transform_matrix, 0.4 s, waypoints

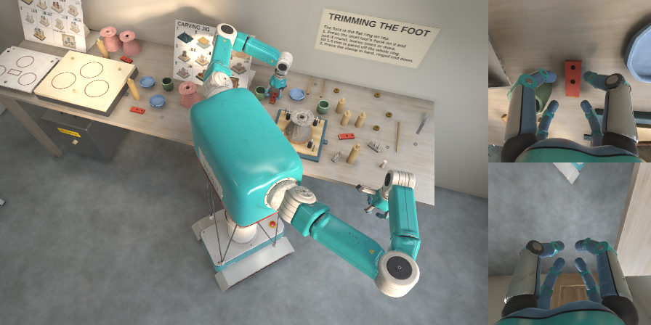R 351 -373 189, 0 0 -100, 100 -7 0, 27, tips 0 -20 123, 21 0 123, 0 20 123, -20 0 123. L 402 398 47, -10 11 -99, 99 -6 -11, 58, tips 0 35 123, 35 0 123, 0 -36 123, -36 0 123. Base. Camera -276 -544 1256, 24 46 -86, 88 -47 0
right matrix: 0.068 0.998 0.003 0.351 0.998 -0.068 -0.002 -0.373 -0.001 0.003 -1.000 0.189; gripper: 0.027; thumb: 0.000 -0.020 0.123; index: 0.021 0.000 0.123; middle: 0.000 0.020 0.123; ring: -0.020 0.000 0.123
left matrix: 0.070 0.993 -0.099 0.402 0.992 -0.059 0.110 0.398 0.104 -0.106 -0.989 0.047; gripper: 0.058; thumb: 0.000 0.035 0.123; index: 0.035 0.000 0.123; middle: 0.000 -0.036 0.123; ring: -0.036 0.000 0.123
base: 0.000 0.000 0.000

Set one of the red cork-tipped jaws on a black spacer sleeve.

right matrix: 0.068 0.998 0.002 0.351 0.998 -0.068 -0.002 -0.373 -0.001 0.002 -1.000 0.189; index: 0.020 0.000 0.123
left matrix: 0.073 0.993 -0.098 0.403 0.992 -0.062 0.111 0.398 0.104 -0.105 -0.989 0.014; thumb: 0.000 0.036 0.123; middle: 0.000 -0.036 0.124; ring: -0.036 0.000 0.124
